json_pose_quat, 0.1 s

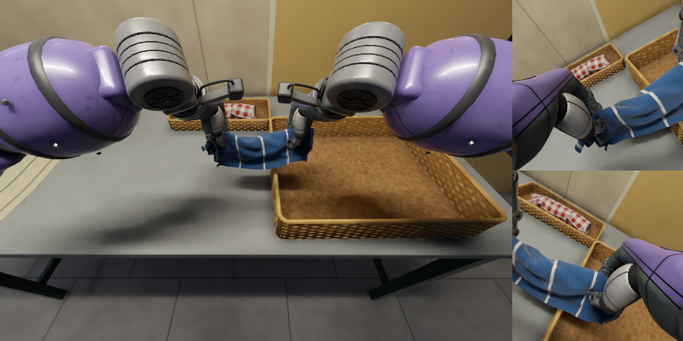R 512 -80 177, 0 13 -99, 100 0 0, 2, tips 16 40 122, 21 57 124, 4 57 124, -12 54 122. L 511 73 181, 1 -13 -99, -100 -4 0, 0, tips 15 -42 123, 21 -55 126, 4 -52 125, -13 -47 121. Base. Head 0 49. Camera 179 0 460, 66 0 -75, 0 -100 0
{"right": {"position": [0.512, -0.080, 0.177], "rotation": [0.044, -0.706, -0.705, -0.046], "gripper": 0.002, "thumb": [0.016, 0.040, 0.122], "index": [0.021, 0.057, 0.124], "middle": [0.004, 0.057, 0.124], "ring": [-0.012, 0.054, 0.122]}, "left": {"position": [0.511, 0.073, 0.181], "rotation": [0.045, 0.719, -0.691, 0.049], "gripper": 0.000, "thumb": [0.015, -0.042, 0.123], "index": [0.021, -0.055, 0.126], "middle": [0.004, -0.052, 0.125], "ring": [-0.013, -0.047, 0.121]}, "base": [0.000, 0.000, 0.000], "head": [0.001, 0.850]}

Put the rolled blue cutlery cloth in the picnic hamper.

{"right": {"gripper": 0.000, "thumb": [0.016, 0.045, 0.121], "index": [0.021, 0.052, 0.123]}, "left": {"thumb": [0.018, -0.062, 0.114], "index": [0.020, -0.040, 0.119], "middle": [0.004, -0.046, 0.121]}, "base": [0.000, -0.007, -0.002]}
